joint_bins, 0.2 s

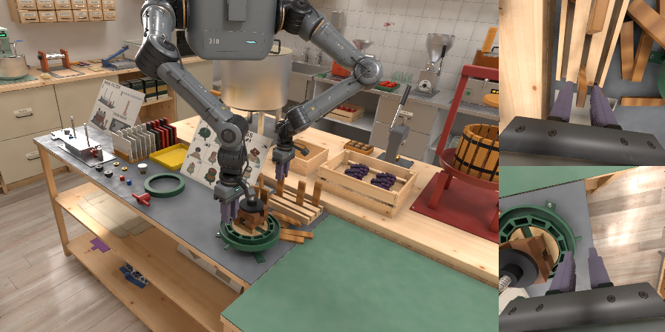R joints 76 8 -122 66 -55 0 -65, 500 -81 181, 0 -1 -100, 61 -80 1, 24. L joints 56 42 -124 115 -44 -45 9, 190 198 133, 0 1 -100, 60 -80 0, 30. Torso joints 747. Base. Camera 1358 -256 817, -86 23 -46, 23 97 5

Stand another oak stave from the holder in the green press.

128 128 128 128 128 128 128 65 128 129 128 128 130 129 126 81 128 128 128 128
